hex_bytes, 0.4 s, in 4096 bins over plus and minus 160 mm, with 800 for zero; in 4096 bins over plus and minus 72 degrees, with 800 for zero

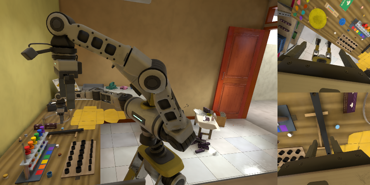R -568 583 1115, 0 100 0, -36 0 93, 43. L -212 161 454, 0 100 0, -56 0 83, 110. Base. Camera 693, 2 27 96, 100 -7 0

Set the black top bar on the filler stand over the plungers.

8037FFAC180080080097E800800800800800800000800800800
